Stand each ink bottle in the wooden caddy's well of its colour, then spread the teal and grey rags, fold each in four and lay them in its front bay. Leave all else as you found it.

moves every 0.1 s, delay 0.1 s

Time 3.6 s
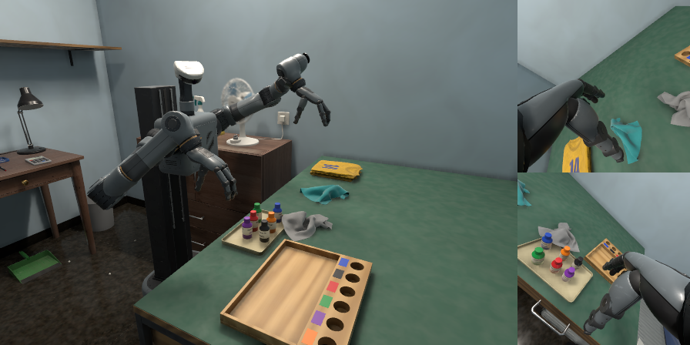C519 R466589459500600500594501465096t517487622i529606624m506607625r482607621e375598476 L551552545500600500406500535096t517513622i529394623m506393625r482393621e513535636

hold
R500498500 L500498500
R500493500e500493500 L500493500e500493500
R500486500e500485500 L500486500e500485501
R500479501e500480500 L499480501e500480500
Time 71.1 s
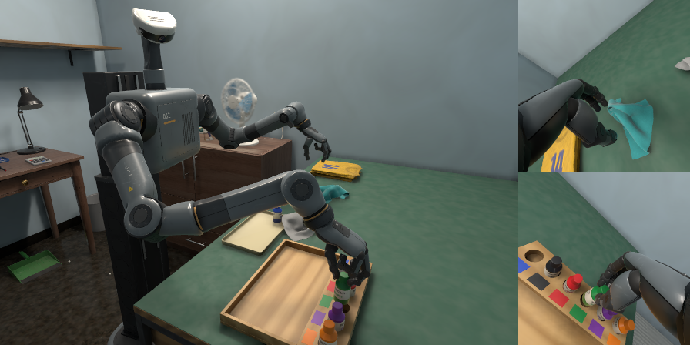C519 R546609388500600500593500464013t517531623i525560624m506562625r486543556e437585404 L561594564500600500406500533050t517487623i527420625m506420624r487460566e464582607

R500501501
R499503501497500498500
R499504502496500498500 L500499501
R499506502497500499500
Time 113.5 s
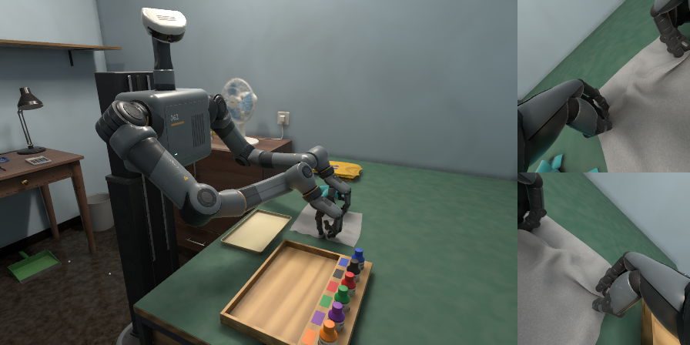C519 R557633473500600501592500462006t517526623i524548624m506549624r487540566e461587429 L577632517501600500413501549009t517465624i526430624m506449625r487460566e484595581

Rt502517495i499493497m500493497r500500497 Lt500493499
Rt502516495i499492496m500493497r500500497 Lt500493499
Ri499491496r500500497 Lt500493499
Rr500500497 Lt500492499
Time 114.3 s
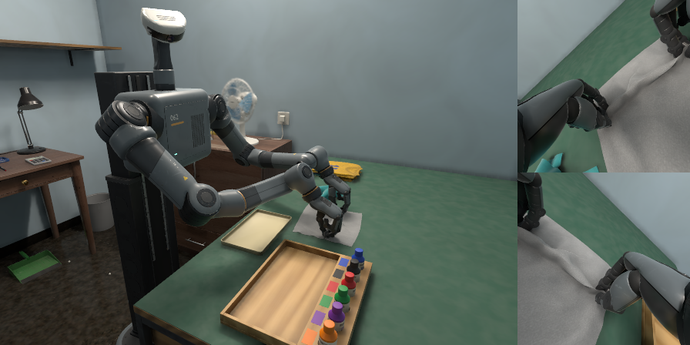C519 R557633473500600501592500462000t516533622i524547624m506546623r487540559e461587429 L576632517500600500413500549004t517460624i526431624m506447625r487460566e484595581

Rr500501499 Lr500500497
Rr500501499 Lm500510495r500500497
Rr500501499 Lr500500497
Rr500501499 Lr500500497
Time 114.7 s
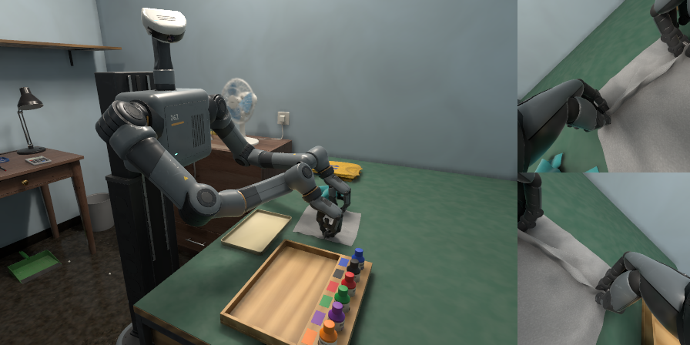C519 R557633473500600501592500462000t516533622i524548624m506546623r487542557e461587429 L576633517500600500413500549000t517457624i525437623m506447625r487460562e484595581

Lr500500497
R501501499 L500503500
R501496499 L500498500r500499498
R501489499 L500491500r500499498
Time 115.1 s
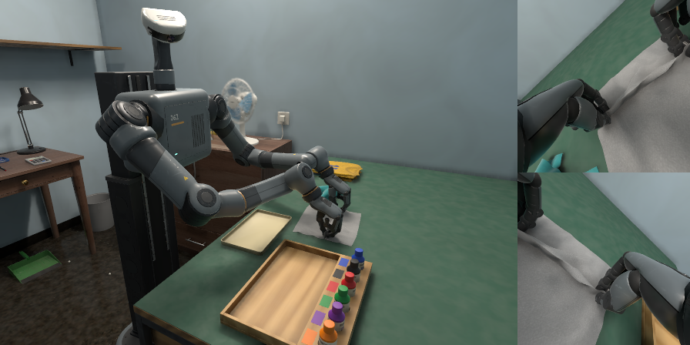C519 R557633473500600500592500462000t516533622i524548624m506546623r486543556e461587428 L576632517500600500413500549000t518456624i525437623m506447625r487460559e484595581

R500481500m500493497 L500482500
R499477501 L500476500r500499499
R499480501 L500478500
R500485501 L500484500r500499499
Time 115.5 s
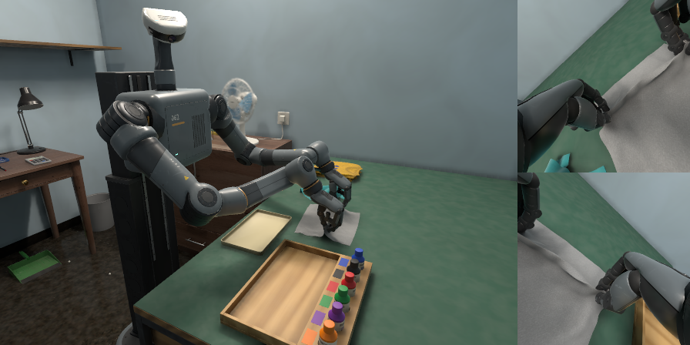C519 R557625473501600500592500462000t516533623i524547624m506545624r486543556e462585427 L576625517500600500413500549000t519454623i525437623m506447625r487458557e486593582

R500492501 L500491501
R500497501 L500497501
hold
hold
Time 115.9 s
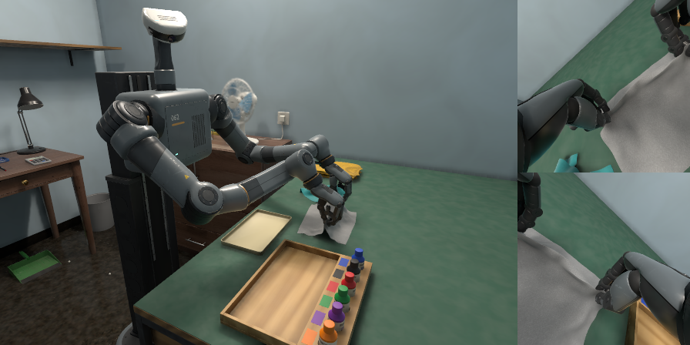C519 R557622473500600500592500462000t516533623i524547624m506545624r486543556e462585428 L576622517500600500413500549000t519454623i525437623m506447625r486458556e486593582

hold
R504494495e504494496 L505494495
R508487490500501500500 L510487490
R512480485500502500500 L516480484500499500500
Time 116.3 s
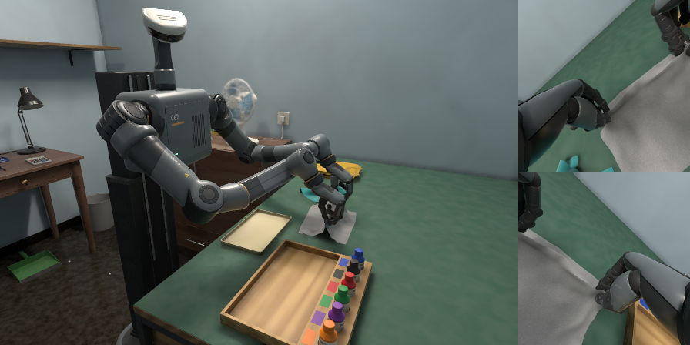C519 R559619471500600500592500461000t516533623i524547624m506545624r486543556e464583426 L579619515500600500413500549000t519454623i525437623m506447625r486458556e489592581

R516475481500503500500 L521475481
R518471479500504500500 L523471479
R518471480500504500500e514478493 L523471479
R516472480500503500500e514474489 L522472480
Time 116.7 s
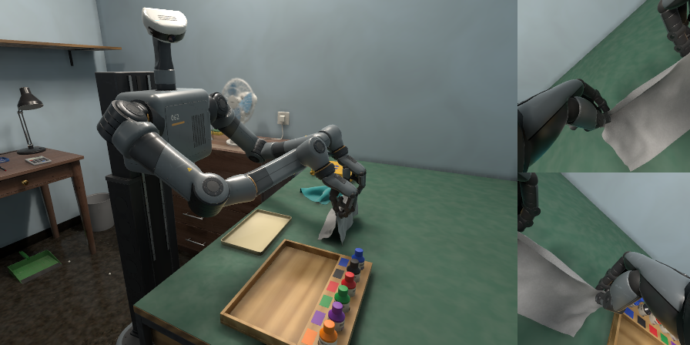C519 R567608463500600500590500456000t516533623i524547624m506545624r486543556e469576425 L588607506500600500412500548000t519454623i525437623m506447625r486458556e501587572

R514474482500503500500e511478492 L518475482500499500500
R504485490500503500500 L507485490
R492498499 L495498499
R481509508 L483510509
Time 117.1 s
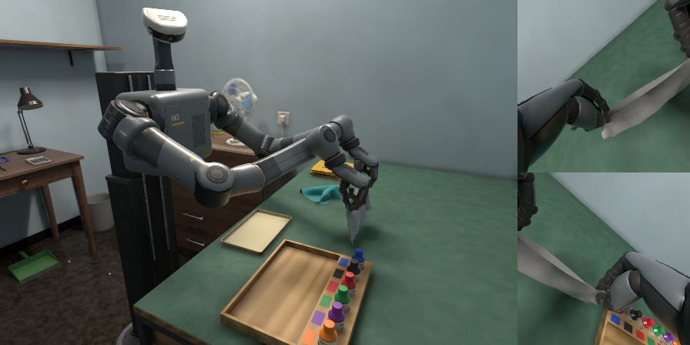C519 R569601458500600500588500453000t516533623i524547624m506545624r486543556e471571422 L592601501499600500412499547000t519454623i525437623m506447625r486458556e507584567

R474517513 L475517514
R473521515 L472520516
R474522514 L473521514
R475523512 L475522512500500500500
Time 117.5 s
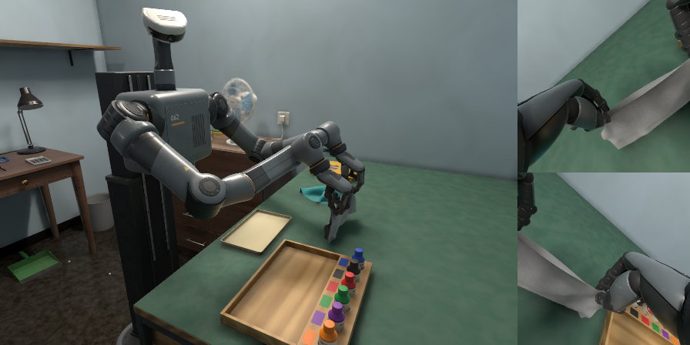C519 R557609464500600500588500453000t516533623i524547624m506545624r486543556e465579421 L580609508500600500412500547000t519454623i525437623m506447625r486458556e496590576

R476523512 L476522512
R476523512 L477522513
R477522512 L477522512
R478522512 L478523512
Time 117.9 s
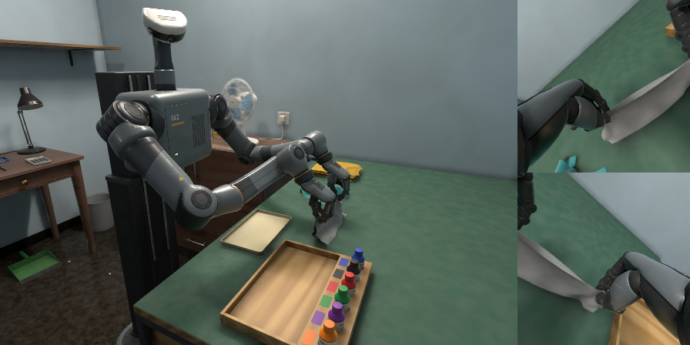C519 R547619470500600500588500453000t516533623i524547624m506545624r486543556e458586420 L570619513500600500412500547000t519454623i525437623m506447625r486458556e484594582

R478522511 L479522511
R480521510 L480521510
R482519509 L482519509
R487515507 L487514507
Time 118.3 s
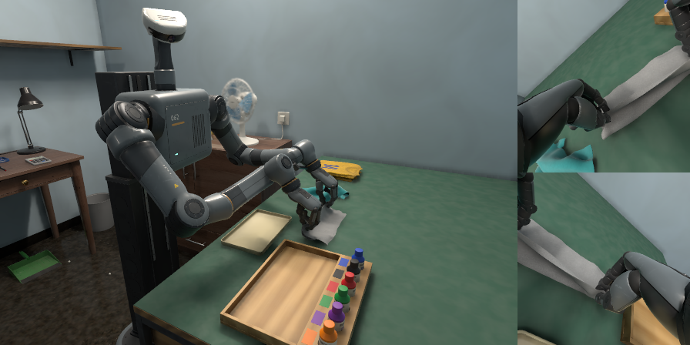C519 R538628474500600501588500453000t516533623i524547624m506545624r486543556e452591421 L562628518500600500412500547000t519454623i525437623m506447625r486458556e473596587

R492510504 L491510505
R496506502
hold
hold
